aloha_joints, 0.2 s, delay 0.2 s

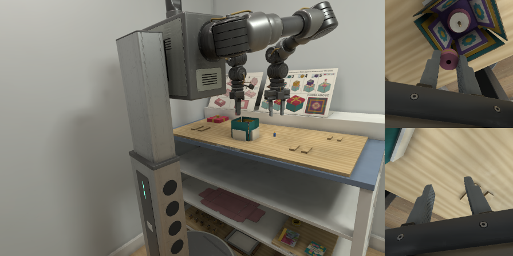R joints 100 19 -117 101 -65 5 116, 512 -159 167, 0 0 -100, 82 -58 0, 46. L joints 96 5 -109 103 -70 2 -30, 456 42 164, 0 0 -100, -61 -79 0, 25. Torso joints 814. Base. Camera -465 -725 416, 59 76 -27, 78 -62 -8
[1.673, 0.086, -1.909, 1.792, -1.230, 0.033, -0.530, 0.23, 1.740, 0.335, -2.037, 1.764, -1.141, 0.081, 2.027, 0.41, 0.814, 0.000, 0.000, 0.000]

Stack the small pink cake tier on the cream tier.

[1.645, -0.005, -1.923, 1.623, -1.215, 0.057, -0.612, 0.14, 1.740, 0.335, -2.037, 1.765, -1.141, 0.080, 2.028, 0.41, 0.814, 0.000, 0.000, 0.000]
